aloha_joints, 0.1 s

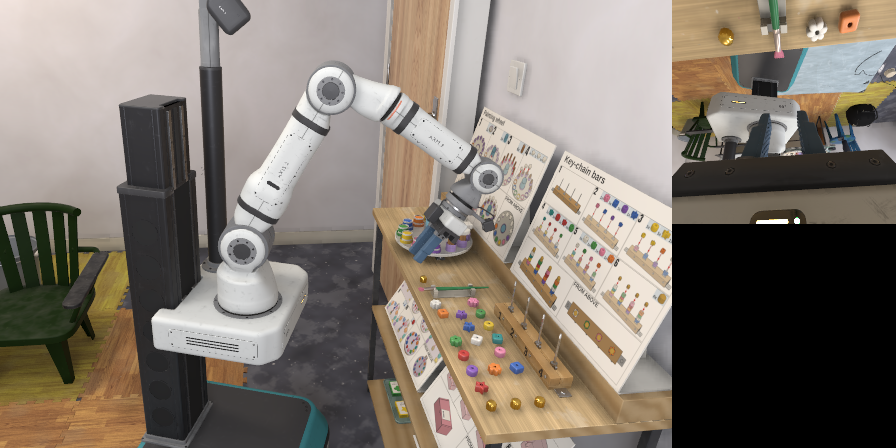R joints -7 21 101 -5 91 -9, 471 46 114, -55 -18 -81, 30 -95 1, 30. Torso joints 290. Base. Camera 473 -1038 655, -16 90 -41, 98 18 2
[-0.128, 0.371, 1.760, -0.094, 1.594, -0.154, 0.27, 0.290, 0.000, 0.000, 0.000]

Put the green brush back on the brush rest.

done
